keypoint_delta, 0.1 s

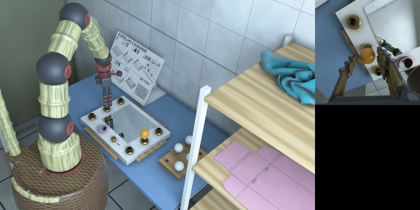R -227 1200 1393, 0 100 1, 35 1 -94, 54. Base. Camera 1307, 3 66 75, 100 -5 0

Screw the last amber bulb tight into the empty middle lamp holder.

R499500500470500478532499521 B500500500
